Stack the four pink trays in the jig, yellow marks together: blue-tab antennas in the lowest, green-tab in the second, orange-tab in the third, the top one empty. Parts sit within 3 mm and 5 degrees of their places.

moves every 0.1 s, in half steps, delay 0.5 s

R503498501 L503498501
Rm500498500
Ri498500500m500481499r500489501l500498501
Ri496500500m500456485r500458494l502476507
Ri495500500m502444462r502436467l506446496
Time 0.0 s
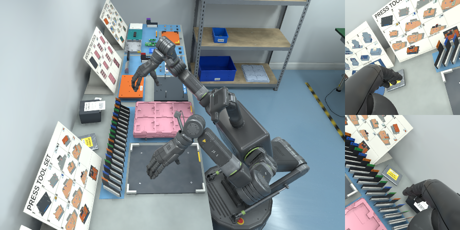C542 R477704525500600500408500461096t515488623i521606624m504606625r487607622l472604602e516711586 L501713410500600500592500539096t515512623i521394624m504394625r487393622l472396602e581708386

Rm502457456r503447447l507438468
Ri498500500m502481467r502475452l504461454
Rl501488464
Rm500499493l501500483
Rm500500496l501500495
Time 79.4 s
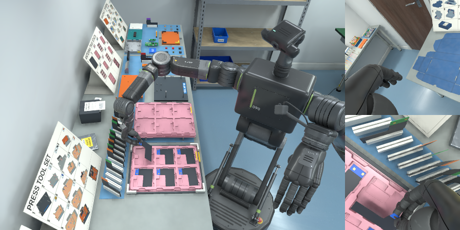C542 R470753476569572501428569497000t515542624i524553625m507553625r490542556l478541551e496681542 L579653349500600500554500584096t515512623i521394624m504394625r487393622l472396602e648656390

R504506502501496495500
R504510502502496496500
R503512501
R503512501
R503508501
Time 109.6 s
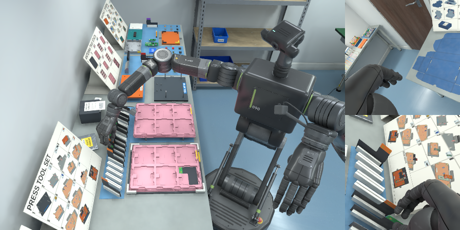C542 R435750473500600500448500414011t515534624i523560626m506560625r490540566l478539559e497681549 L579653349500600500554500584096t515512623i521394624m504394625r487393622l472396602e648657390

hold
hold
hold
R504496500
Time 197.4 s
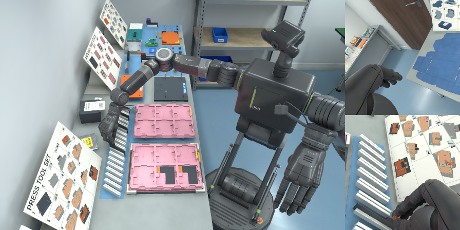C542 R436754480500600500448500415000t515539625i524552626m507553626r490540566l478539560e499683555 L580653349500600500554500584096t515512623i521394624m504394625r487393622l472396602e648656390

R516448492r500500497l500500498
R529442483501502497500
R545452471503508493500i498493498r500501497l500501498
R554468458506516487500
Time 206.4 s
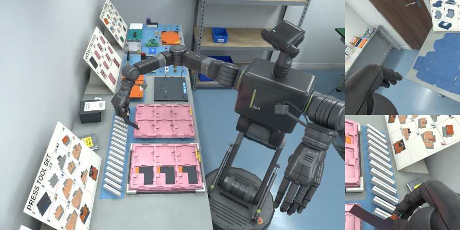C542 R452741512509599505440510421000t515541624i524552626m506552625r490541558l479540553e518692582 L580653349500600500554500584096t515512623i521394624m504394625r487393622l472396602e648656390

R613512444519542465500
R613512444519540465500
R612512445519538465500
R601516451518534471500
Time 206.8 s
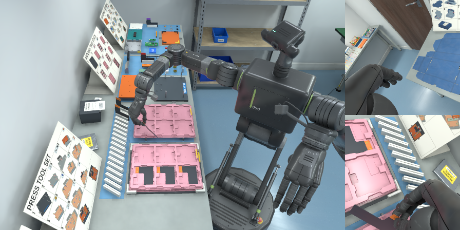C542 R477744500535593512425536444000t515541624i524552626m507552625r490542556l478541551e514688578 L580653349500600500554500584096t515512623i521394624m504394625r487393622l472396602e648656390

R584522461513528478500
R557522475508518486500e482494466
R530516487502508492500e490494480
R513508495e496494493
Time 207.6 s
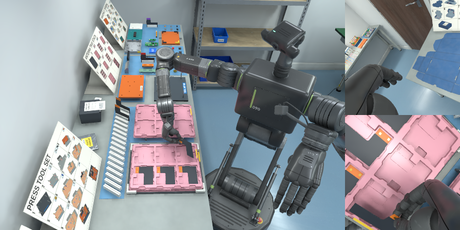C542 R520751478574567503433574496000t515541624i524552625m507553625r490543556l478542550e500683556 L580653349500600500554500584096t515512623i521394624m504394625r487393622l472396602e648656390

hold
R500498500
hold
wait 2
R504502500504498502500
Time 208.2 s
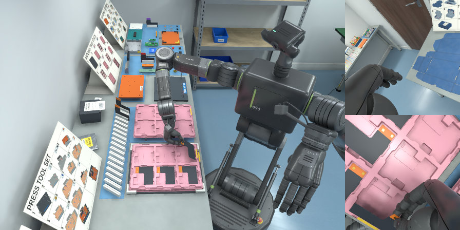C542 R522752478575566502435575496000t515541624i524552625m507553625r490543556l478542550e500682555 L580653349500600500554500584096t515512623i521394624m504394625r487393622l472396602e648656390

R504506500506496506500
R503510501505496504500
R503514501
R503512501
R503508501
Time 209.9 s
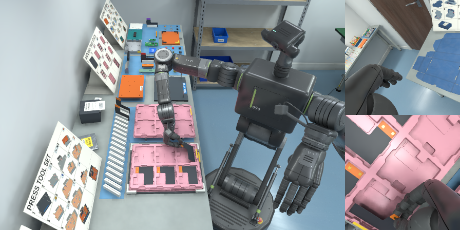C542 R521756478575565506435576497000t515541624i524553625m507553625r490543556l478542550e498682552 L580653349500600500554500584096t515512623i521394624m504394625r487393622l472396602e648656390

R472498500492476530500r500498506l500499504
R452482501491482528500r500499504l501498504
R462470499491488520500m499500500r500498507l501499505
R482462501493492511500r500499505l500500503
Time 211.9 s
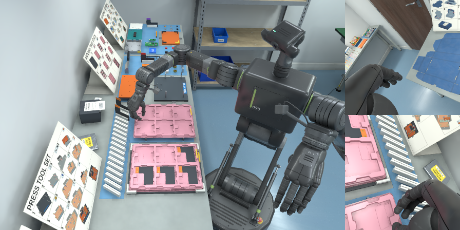C542 R467743516519597512430522432012t515533624i524560626m506560625r490540566l479539559e523693587 L580653349500600500554500584096t515512623i521394624m504394625r487393622l472396602e648656390

R437516559493486511500e474502476
R458534539495490508500e478502478
R480548521499494505500e485506486
R495548508e496508493
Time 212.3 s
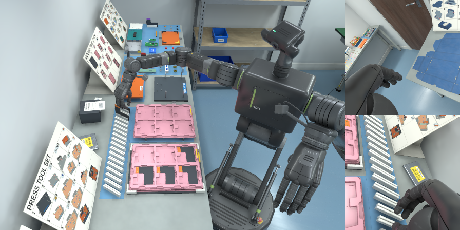C542 R446741534508600504440508420012t515533624i524560626m506560625r490540566l479539559e525696587 L580653349500600500554500584096t515512623i521394624m504394625r487393622l472396602e648656390

R501536502e497510495
R502518499
hold
hold
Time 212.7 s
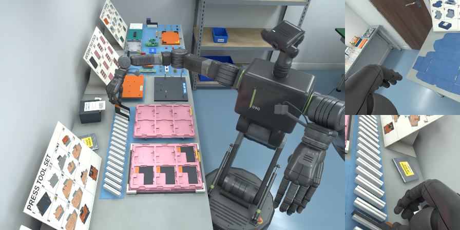C542 R434747545501600499448500415012t515533624i524560626m506560625r490540566l479539559e520697583 L580653349500600500554500584096t515512623i521394624m504394625r487393622l472396602e648656390

hold
R502498499
Rt500503500i500497500m500497500
Rt500505500i500494500m500495500
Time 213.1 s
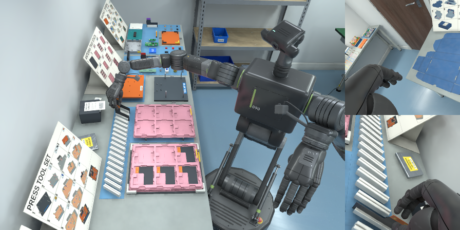C542 R433754546500600500448500414012t515533624i524560626m506560625r490540566l479539559e519699582 L580653349500600500554500584096t515512623i521394624m504394625r487393622l472396602e648656390

hold
Rt500505500i500494500m500495500
Rt500504500i500495500m500495500
Rt500504500m500495500
Rt500502499i499498499m500499499
Rt500508497i498496498m500498498r500500498l500500499
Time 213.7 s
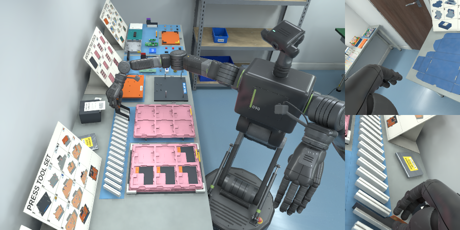C542 R433754546500600500448500414005t515537624i524557626m506557625r490540566l479539559e519699582 L580653349500600500554500584096t515512623i521394624m504394625r487393622l472396602e648656390

Rt501513495i498495497m500497497r500500497l500500497
Ri498494497m500496497
Rt501512496i499493498m500495498r500500497
Rr500500497l501501498
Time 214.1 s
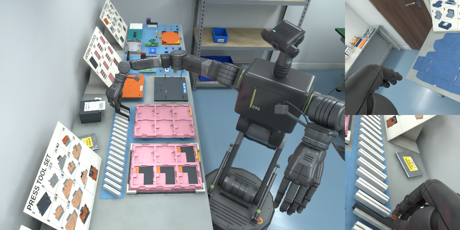C542 R433754546500600500448500414000t515539625i524552626m506552626r490540566l479539559e519699582 L580653349500600500554500584096t515512623i521394624m504394625r487393622l472396602e648656390

Rl501501498
Ri498493497r500500497l501501498
R504496500l500500498
R504486500r500501497l500500498
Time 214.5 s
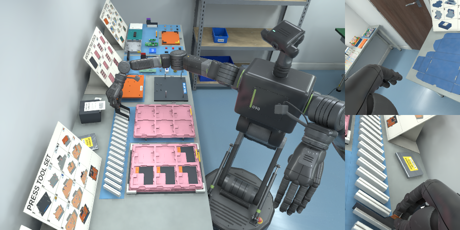C542 R433754546500600500448500414000t515541624i523552625m506553624r490540563l479539556e519699582 L580653349500600500554500584096t515512623i521394624m504394625r487393622l472396602e648656390

R503474498
R512456493t502512495l500501498
R526442485502500499500r499501498
R548448464503506493500
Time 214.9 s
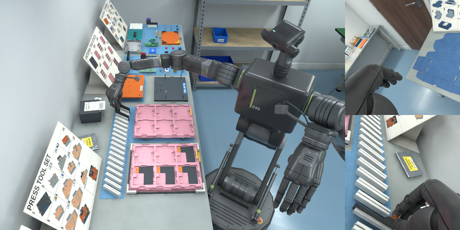C542 R433754546500600500448500415000t515540624i524552626m507552625r490540560l479540554e519699582 L580653349500600500554500584096t515512623i521394624m504394625r487393622l472396602e648656390

R566464442507514489500
R577482421511524479500m499495497r500502499l500501500e513488513
R581500409516534472500e495484499
R579508402517538466500
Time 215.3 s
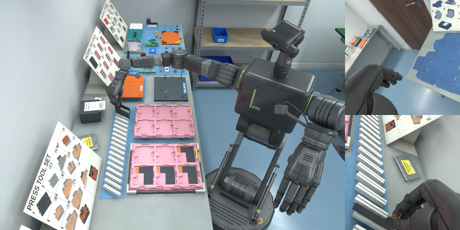C542 R435747545500600500448500415000t515541624i524552625m507552625r490541558l479541552e520698583 L580653349500600500554500584096t515512623i521394624m504394625r487393622l472396602e648656390

R578510400518542464500
R578512400521542464500
R578512400521542464500
R577510403519542465500
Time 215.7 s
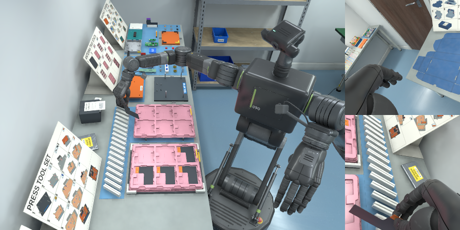C542 R449741532511599505438511422000t515541624i524551625m507552625r490542556l478542551e524696587 L580653349500600500554500584096t515512623i521394624m504394625r487393622l472396602e648656390

R578510404519542465500
R578512404519542465500
R577514407519542465500
R570518418516536469500
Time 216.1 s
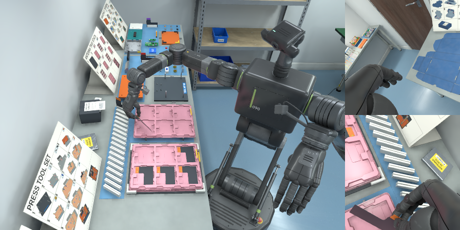C542 R467744511538591512425539447000t515541624i524551625m506552625r490543556l478542551e517689581 L580653349500600500554500584096t515512623i521394624m504394625r487393622l472396602e648656390

R556522434513528478500e471488436
R536520460506516487500e483490459
R520514479501506495500
R509506492
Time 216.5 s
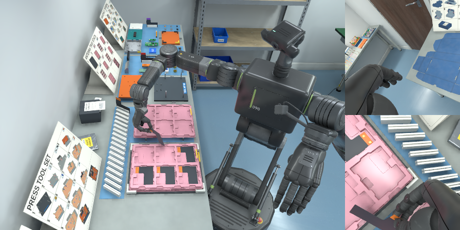C542 R484747490564577509426564478000t515541624i524551625m506552625r490543556l478542551e505684566 L580653349500600500554500584096t515512623i521394624m504394625r487393622l472396602e648656390

R504500500
R503498501
hold
hold
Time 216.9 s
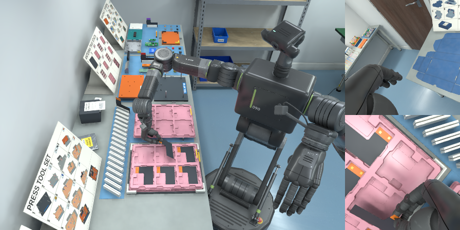C542 R495751477575566503434575496000t515541624i524551625m506552625r490543556l478542551e498681552 L579653349500600500554500584096t515512623i521394624m504394625r487393622l472396602e648656390

R503502501503502501500
R503508501507504500500
R503512501
R500514500
R501512502
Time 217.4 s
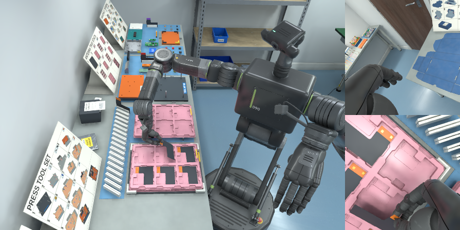C542 R496752477575566502434575496000t515541624i524551625m506552625r490543556l478542551e498681551 L580653349500600500554500584096t515512623i521394624m504394625r487393622l472396602e648656390

R503508501
hold
hold
hold
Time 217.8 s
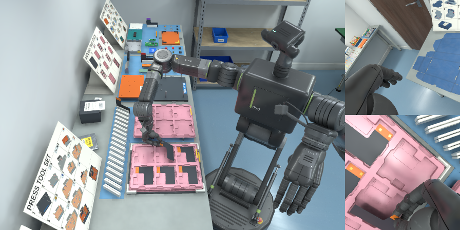C542 R496754476575566503434575500000t515541624i524551625m506552625r490543556l478542551e497681549 L580653349500600500554500584096t515512623i521394624m504394625r487393622l472396602e648656390

R501500502501500497500t501506498i499497499m500498499
R500502500501500495500t500501500i500499500m500499500
R500502500500500493500t500499500i500501500m500501500
R500502500500498496500t500498500i500502500m500502500
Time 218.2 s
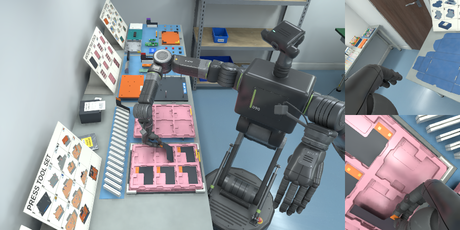C542 R495756477575566503434575500000t515541624i524551625m506552625r490543556l478542551e497682548 L579653349500600500554500584096t515512623i521394624m504394625r487393622l472396602e648656390

R497508499499486505500t500498500i500503500m500503500
R497512499497474518500t500498500i500503500m500503500
R499514498496468524500t500495500i500507500m500505500r500498504l501498502
R495510499493470527500t500496500r500499503l500499503
R472496500492476530500i500504500m500503500r500498507l501498505
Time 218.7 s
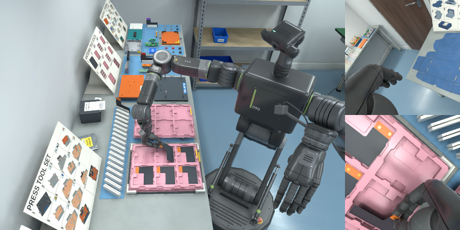C542 R495757476578563503437578500000t515539624i524552626m507553625r490543556l478542551e497682547 L580653349500600500554500584096t515512623i521394624m504394625r487393622l472396602e648656390

R451482499492482530500m500502500l500499504
R462472499493488520500r500500504
R483464503493492511500r500500502l500500502
R489450513492488510500r500500502l500500502
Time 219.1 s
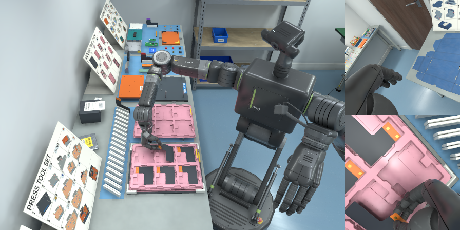C542 R494760477570570514431571488005t515537624i524556626m507557625r490543556l478542551e497682546 L579653349500600500554500584096t515512623i521394624m504394625r487393622l472396602e648656390

R481442530491482512500
R466452560489480513500r500500502
R453468584489480513500r500499501l501500501
R445478598488478514500
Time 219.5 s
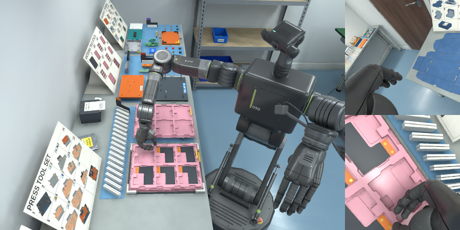C542 R485758477552583519421556474011t515534624i524560626m507560625r490541563l478540557e497682548 L580653349500600500554500584096t515512623i521394624m504394625r487393622l472396602e648656390

R442486605488478514500e558530582
R442488605488478514500e559536574
R443488604488478514500
R442488605488478514500
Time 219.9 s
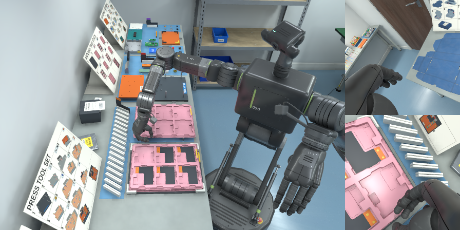C542 R480748483543588519421547461012t515534624i524560626m507560625r490541565l478540559e502682559 L580653349500600500554500584096t515512623i521394624m504394625r487393622l472396602e648656390

R443488607490478515500
R441488608489478516500e536522530
R442488605489478516500e525522518
R440488606489478516500e514522508
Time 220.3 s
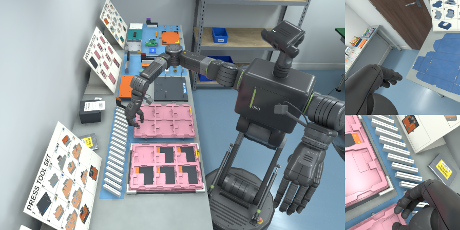C542 R467745505530594516424534445012t515534624i524560626m507560625r490540566l479540559e513689577 L579653349500600500554500584096t515512623i521394624m504394625r487393622l472396602e648656390

R442488605489478516500e502514499
R444492601489480513500e487512487
R446498593489480513500
R459518571493484511500
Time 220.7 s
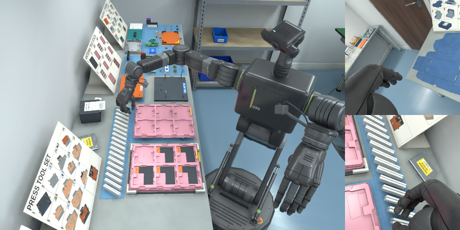C542 R453743528518598511431520430012t515534624i524560626m507560625r490540566l479540559e523694586 L580653349500600500554500584096t515512623i521394624m504394625r487393622l472396602e648656390

R473536549498490508500
R488546523500496504500
R497546507
R502532499
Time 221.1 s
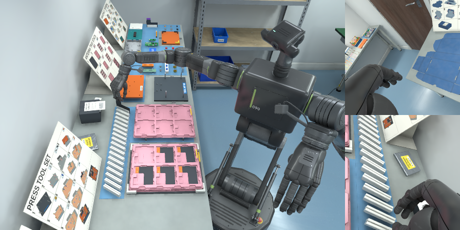C542 R440741551506600503441506419012t515534624i524560626m507560625r490540566l479540559e524697586 L580653349500600500554500584096t515512623i521394624m504394625r487393622l472396602e648656390

R503516498
R503506498
hold
hold
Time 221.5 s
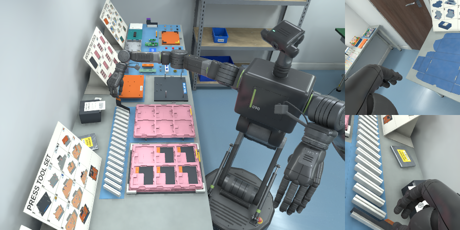C542 R433749562501600500448500415012t515534624i524560626m507560625r490540566l479540559e519698582 L580653349500600500554500584096t515512623i521394624m504394625r487393622l472396602e648656390

hold
hold
hold
hold
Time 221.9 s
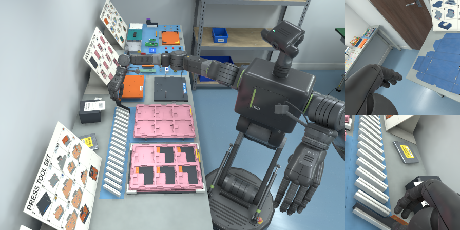C542 R433754562500600500448500415012t515534624i524560626m507560625r490540566l479540559e519699581 L580653349500600500554500584096t515512623i521394624m504394625r487393622l472396602e648656390

hold
R503496498t500504500i500494499m500496500
hold
Rt500504500i500494500m500496500
Rt500504500i500496500m500495500
Rt500504500i500496500
Rt500504500m500495500
Rt500501500i499499500m499500500
Rt500506498i498497499m499498499r500500499l500500499
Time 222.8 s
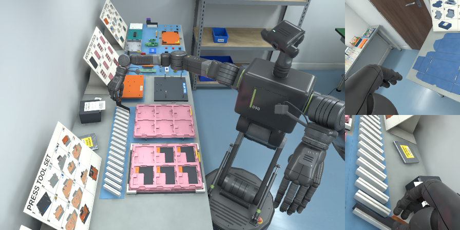C542 R433754562500600500448500415006t515536624i524556625m507558625r490540566l479540559e519699581 L580653349500600500554500584096t515512623i521394624m504394625r487393622l472396602e648656390

Rt501511496i498495498m499497498r500500497l500500497
Rt501512495i498494497m500495497
R503492501t501512495i499493497m500494497r500500497
R503480501t501511496r500500497l501501498
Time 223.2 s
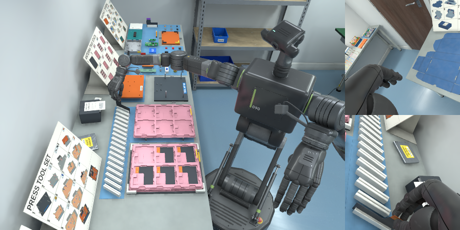C542 R433754562500600500448500415000t515539625i525552626m507553625r490540566l479540559e519699581 L580653349500600500554500584096t515512623i521394624m504394625r487393622l472396602e648656390

R509464495l501501498
R521446488i498493498r500500497l500501498
R536442471501502497500
R551454446505510492500t501512496r500501497l500500498
R556474418510520485500
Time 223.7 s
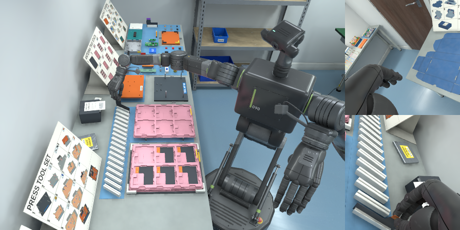C542 R433753562500600500448500415000t515541624i524552625m506552625r490540562l479540556e519699582 L580653349500600500554500584096t515512623i521394624m504394625r487393622l472396602e648656390

R553492394512530477500e500482504
R545502380513536471500r499501498l500501498e477476486
R540508376516540469500e457472467
R541508373518542468500
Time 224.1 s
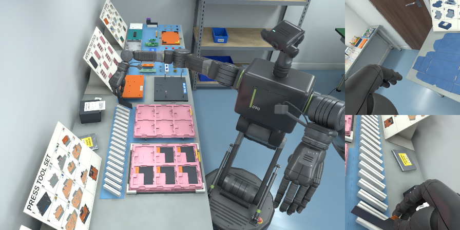C542 R438743558501600501446501416000t515540624i524551625m506552625r490540559l479541554e523698586 L580653349500600500554500584096t515512623i521394624m504394625r487393622l472396602e648656390

R541508378516542469500r500502499
R542508379516542469500
R542508379516542469500
R541508378516542469500
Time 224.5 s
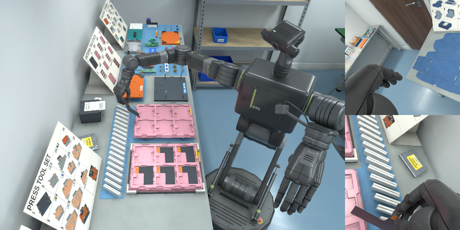C542 R449742535520598508431520431000t515541624i524551625m506552625r490541557l478541552e524694587 L580653349500600500554500584096t515512623i521394624m504394625r487393622l472396602e648656390

R542508379516542469500
R540512388516538472500
R535518402513532478500
R526520431508522486500
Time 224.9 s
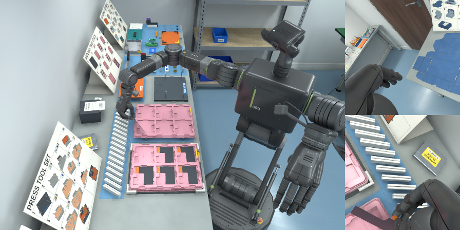C542 R459744509545589511421545458000t515541624i524551626m506552625r490543556l478542551e511687575 L580653349500600500554500584096t515512623i521394624m504394625r487393622l472396602e648656390

R518518459503512493500
R509512483501504497500
hold
R503498501
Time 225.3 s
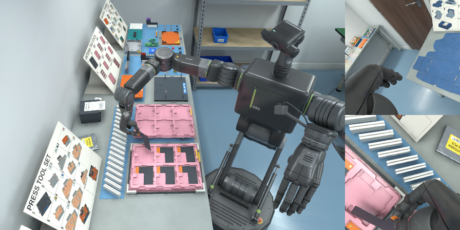C542 R468747483565576505425565488000t515541624i524551626m506552625r490543556l478542551e499681552 L579653349500600500554500584096t515512623i521394624m504394625r487393622l472396602e648656390

hold
hold
R502502499504506500500
R502506499508508498500
